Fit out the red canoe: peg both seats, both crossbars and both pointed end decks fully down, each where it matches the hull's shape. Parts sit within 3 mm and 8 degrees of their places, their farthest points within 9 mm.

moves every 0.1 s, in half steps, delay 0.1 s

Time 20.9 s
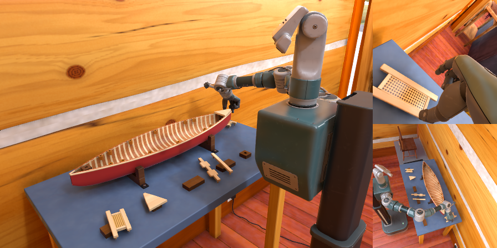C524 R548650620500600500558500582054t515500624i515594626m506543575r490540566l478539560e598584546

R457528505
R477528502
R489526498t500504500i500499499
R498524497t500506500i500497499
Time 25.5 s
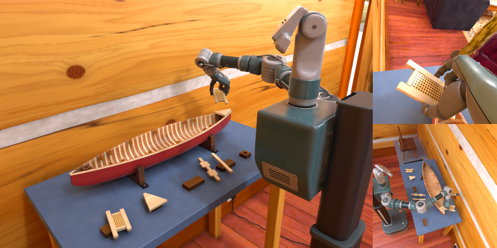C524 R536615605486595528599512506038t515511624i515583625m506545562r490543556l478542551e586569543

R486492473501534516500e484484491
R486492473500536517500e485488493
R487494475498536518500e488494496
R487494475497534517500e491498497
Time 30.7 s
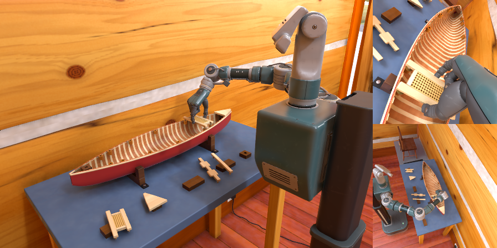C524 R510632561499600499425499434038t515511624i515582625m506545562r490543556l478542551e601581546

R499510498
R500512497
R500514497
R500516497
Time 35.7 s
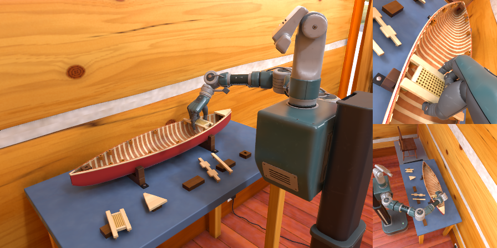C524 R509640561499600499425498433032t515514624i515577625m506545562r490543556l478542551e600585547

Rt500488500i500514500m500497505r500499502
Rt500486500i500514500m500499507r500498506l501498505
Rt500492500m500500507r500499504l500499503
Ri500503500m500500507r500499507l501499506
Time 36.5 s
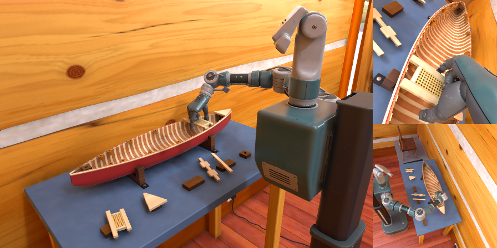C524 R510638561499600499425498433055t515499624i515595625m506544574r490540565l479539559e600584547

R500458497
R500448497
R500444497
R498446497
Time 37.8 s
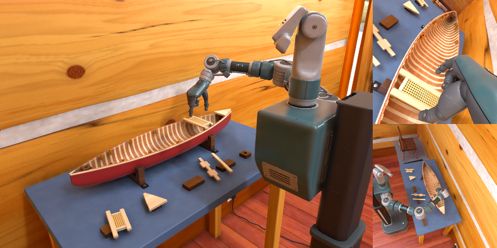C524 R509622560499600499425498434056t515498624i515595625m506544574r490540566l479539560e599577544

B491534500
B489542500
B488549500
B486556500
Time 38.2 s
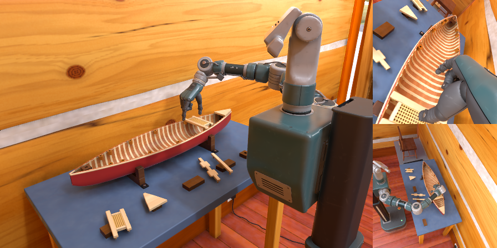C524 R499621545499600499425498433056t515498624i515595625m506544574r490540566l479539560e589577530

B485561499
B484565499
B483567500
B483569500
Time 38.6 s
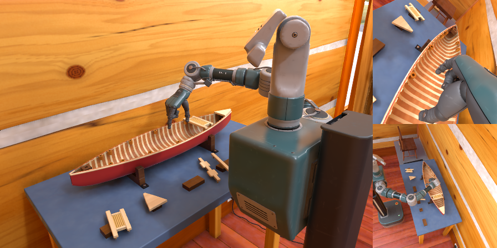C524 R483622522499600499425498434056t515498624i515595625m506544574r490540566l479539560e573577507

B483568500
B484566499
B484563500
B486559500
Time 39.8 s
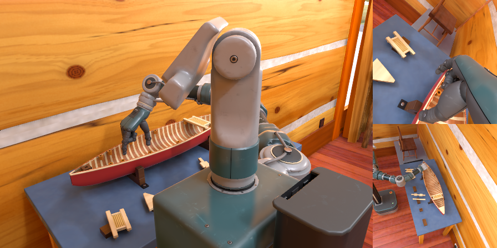C524 R452622477499600499425498434056t515498624i515595625m506544574r490540566l479539560e542577461

hold
hold
hold
hold
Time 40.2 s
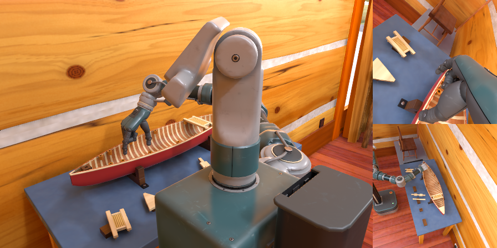C524 R452622477499600499425498434056t515498624i515595625m506544574r490540566l479539560e542577462

hold
hold
R487502475500504500500t500504500i500496500
R474506452500510500500t500505501i500495501m500500499
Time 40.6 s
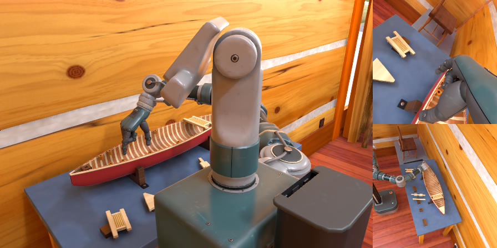C524 R451622475499600499424498434055t515499624i515594625m506544574r490540566l479539560e542577461

R460518433502514499500t500502500i500498500m499500500
R455530424502518499500t500504500i500496500m500500499
R452542421500520500500t500509500i500491500m500500498r500500498l500500498
R455552424500520500500t500501500i500498500m501500500r499500500l501500500
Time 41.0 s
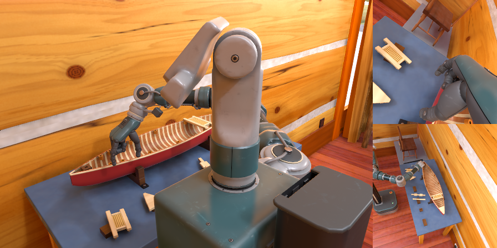C524 R442628460500600499417499444045t515506625i515588626m506544573r490540566l479539559e541577461

R459562431500518500500t500497500i500504500m500500501r500500501l500500501
R464568438501518502500r500500501l500500501
R473564451501516502500
R482552467500512500500
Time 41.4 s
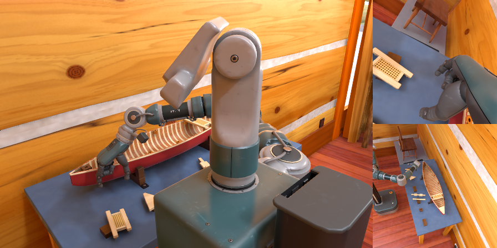C524 R434642448500600499411500455049t515503625i515591626m506544574r490540566l478539560e536579461

R490528482500506500500
hold
hold
hold
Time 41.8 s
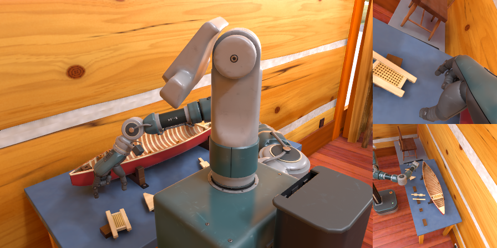C524 R433645446500600499409500458050t515503625i515591626m506544574r490540566l478539560e534580461

R500500497
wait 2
R500502500
hold
R500500497
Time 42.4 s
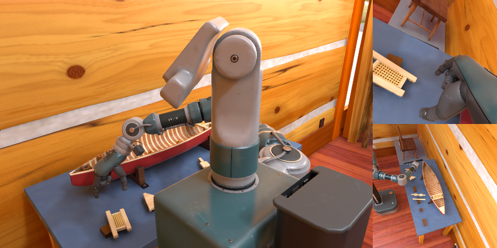C524 R433646446500600499409500458050t515503625i515591626m506544574r490540566l478539560e534580461

hold
hold
R508504477
R518510456
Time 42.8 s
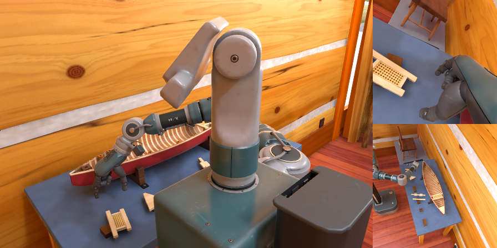C524 R433646446500600499409500458050t515503625i515591626m506544574r490540566l478539560e535580461

R522514441e512482499
R523518438e509482499
R519524447e504492499
R514528461e504506502
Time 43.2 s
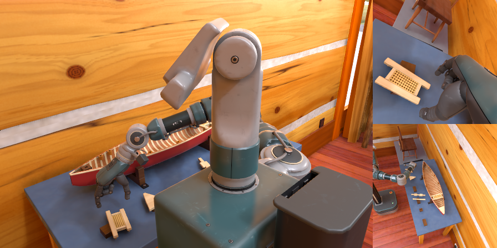C524 R438649434500600499409500458050t515503625i515591626m506544574r490540566l478539560e536577461

R508528477e498508501
R504528488t500501500i500498500e498510501
R499524496501500502500t500504500i500496500e496512501
R500522497i500496500e498512501
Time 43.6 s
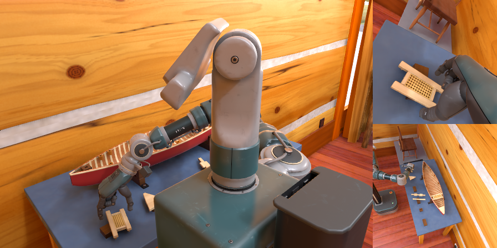C524 R440655431500600499409500458049t515503625i515590626m506544574r490540566l478539560e536578461

R500512497t500504500i500496500e498510501
R500504497t500503500i500496500
Rt500503500i500496500
Rt500503500i500496500
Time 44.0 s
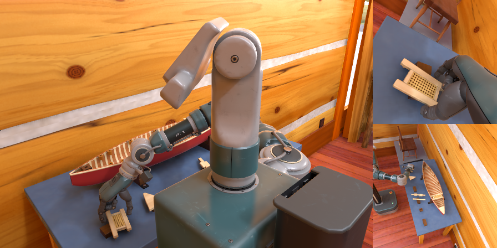C524 R440658431499600500409499458041t515508625i515585626m506544574r490540566l478539560e535579461

Rt500503500i500496500
Rt500503500i500495500
Rt500503500i500495500
Rt500499500i500499500
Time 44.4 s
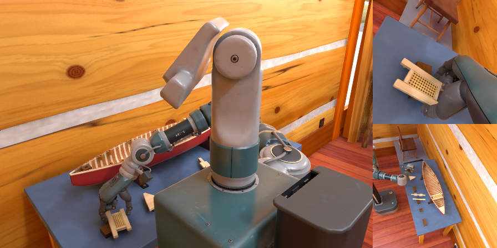C524 R440658431499600499409499458036t515511625i515580626m506544574r490540566l478539560e535579461

Rt500507499i500493499m500500499r500500499l500500499
Rt501515498i501486498m500500497r500500497l501500497
Rt501521497i502481496
Ri502481497m500500497r500500497l501501497
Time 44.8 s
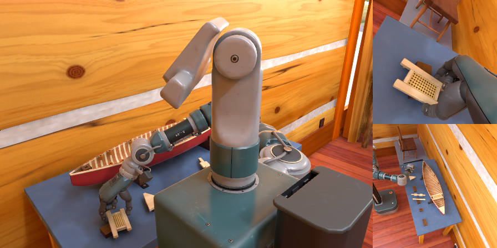C524 R440658431499600499409499458034t515512624i515579625m506544572r490540564l479539557e535579461

Rt501522497i502478496m500500497r500500497l501501497
R499498496i502479496m500500497r500500497
Rm500500497r500500497l500500498
hold
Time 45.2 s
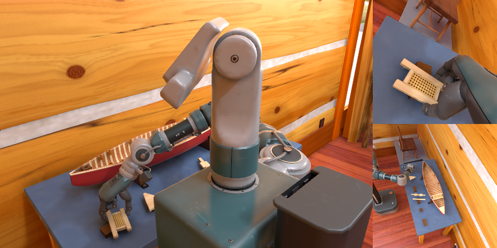C524 R440658431499600499409499458034t515512624i515578625m506544568r490540560l479540554e535579461

Rm500500497r500501497l500500498
hold
R500490497m500500497r500501498l500501498
R500474497
R500464497502490503500m500501498r499501499
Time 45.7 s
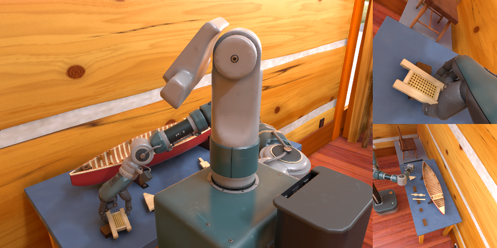C524 R440656431499600499409499458034t515512624i515578625m506544564r490541557l479541552e536578461

R502468499505476507500
R500474500507466510500
R501478502508464511500r500501499l500501499
R500478503510464510500
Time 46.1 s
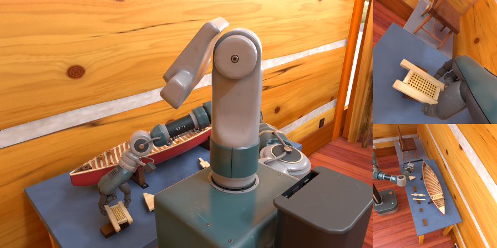C524 R440650431493600503418496442034t515512624i515578625m506545563r490542557l478541551e539581462

R502478503510464510500
R501478504511464509500
R501480504511464509500
R499480506512464506500
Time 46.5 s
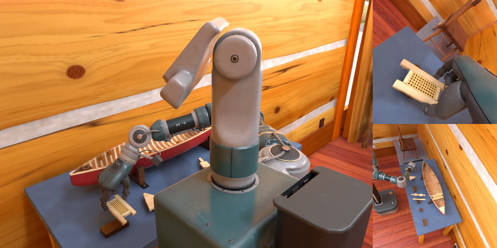C524 R440645433485599507437496423034t515512624i515578625m506545563r490542556l478542551e539583462

R499480508513464505500
R499482508513464505500
R500482507513466505500
R500482507515466504500
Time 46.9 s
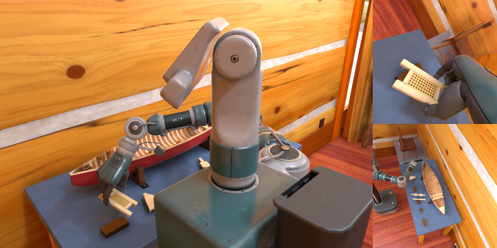C524 R439642435477597511459501409034t515512624i515578625m506545563r490542556l478542551e537584462

R500480510517464503500
R498482511516464501500
R498482511514466500500
R498482511516466499500
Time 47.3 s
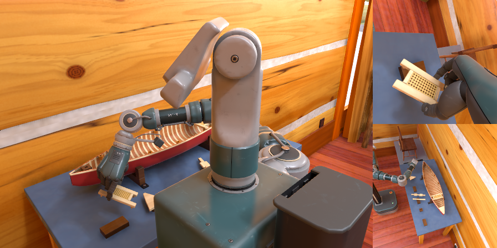C524 R439638438472595515484511402034t515512624i515578625m506545563r490542556l478542551e533582461

R498482511516466499500
R499482513516466499500
R498484514516464499500
R498484514517464496500
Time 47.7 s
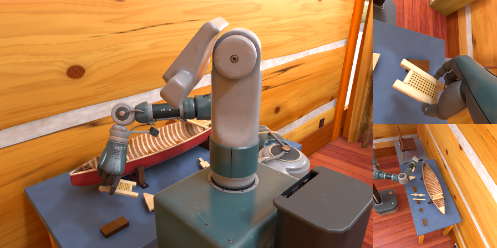C524 R438634441468593518509522403034t515512624i515578625m506545563r490542556l478542551e528580460

R498484514517466493500
R498484514517466493500
R498486514515466494500
R497486517514466492500
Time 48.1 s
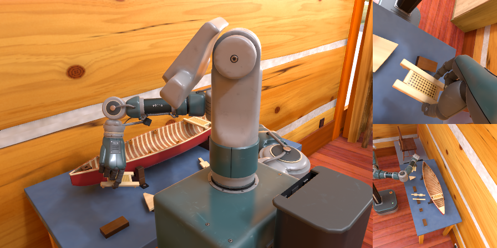C524 R438631445466592520534532412034t515512624i515578625m506545563r490542556l478542551e522576458

R497486517516466491500
R497488517515466490500
R497488517514466488500
R497486517514466488500
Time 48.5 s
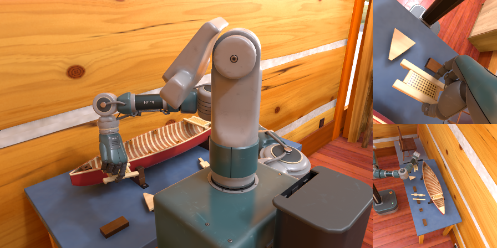C524 R437629449466592521557538427034t515512624i515578625m506545563r490542556l478542551e516573455

R497486517512466489500
R495490518511466488500
R495490518511466488500
R495490518511466488500
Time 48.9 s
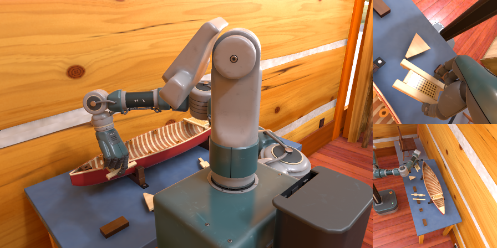C524 R436627454469593520576537447034t515512624i515578625m506545563r490542556l478542551e510571452

R495488518510464486500e469482480
R495490518509464484500e467470474
R495490518507466485500e469460470
R497492519507466485500e472472473
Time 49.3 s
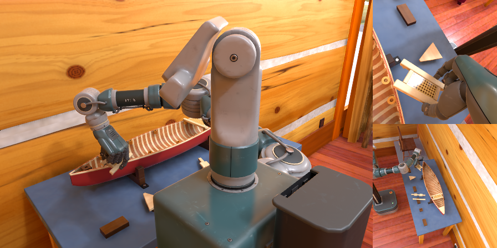C524 R435625458473595519590531471034t515512624i515578625m506545563r490542556l478542551e504565447

R497492519505464487500e473486479
R497494519504464485500
R497494519501466484500
R495494518501466484500
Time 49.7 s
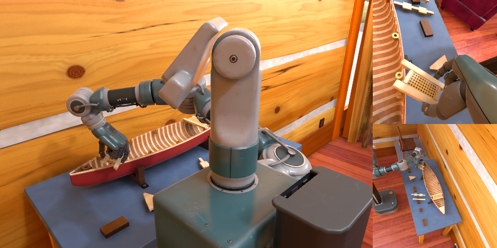C524 R435623463479597515597522497034t515512624i515578625m506545563r490542556l478542551e499563444

R495494518502464486500
R494496519501464487500
R495496521500464486500
R497498519497464485500
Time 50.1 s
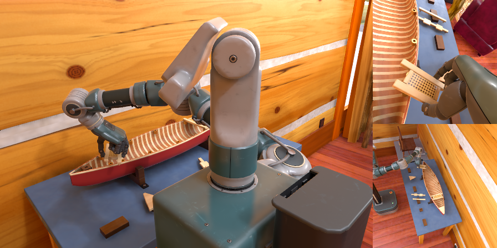C524 R434623468485598510597512522034t515512624i515578625m506545563r490542556l478542551e496563442

R495498518496464488500
R497500519496464488500
R497500519496464488500
R495502521494464487500
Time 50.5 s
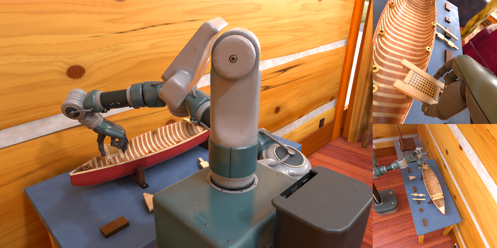C524 R433623472493600505588504547034t515512624i515578625m506545563r490542556l478542551e495563441

R495504521492464489500
R494512526494472492500
R494524536498486497500
R496526532
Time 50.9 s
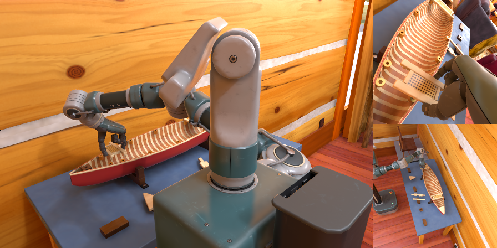C524 R432625478500600499576501565034t515512624i515578625m506545563r490542556l478542551e493566440

R499514516
R501500502
Rt500522496r500501500
hold
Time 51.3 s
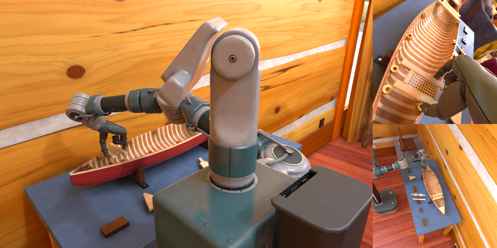C524 R432628482500600499576501566034t515512624i515578625m506545563r490542556l478542551e492568440

R499500498
R494502499503500500500
R492504499
R492504499
